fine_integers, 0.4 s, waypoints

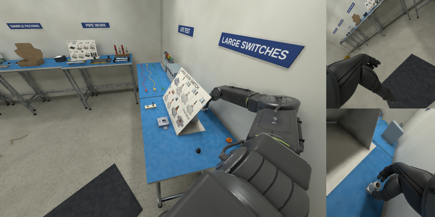R 432 -693 51, 0 1 -100, 87 -49 0, 33, tips 13 16 104, 20 62 105, 5 62 105, -8 33 56, -18 33 50. L 417 387 34, 0 0 -100, -100 0 0, 81, tips 13 10 103, 18 -89 104, 3 -89 105, -11 -90 102, -24 -88 86. Base. Head -38 40. Camera 119 -54 560, 60 -47 -64, -62 -79 0
43209,-69327,5064,-27074,-15855,-53,3264,1291,1649,10448,1984,6165,10511,512,6180,10509,-824,3338,5570,-1809,3273,5039,41734,38716,3406,22207,-22202,-33,8060,1263,1031,10331,1774,-8900,10427,332,-8949,10526,-1056,-9013,10209,-2366,-8786,8575,0,0,0,-6649,6983

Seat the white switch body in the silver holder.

43164,-69280,3752,-27038,-15978,-46,1988,1296,2282,10451,1984,5503,10512,511,5345,10509,-827,3329,5566,-1857,3275,4996,41711,38746,3373,22210,-22205,-10,8060,1260,1030,10331,1776,-8900,10427,332,-8949,10526,-1057,-9014,10209,-2367,-8785,8576,11,8,3,-6647,6984
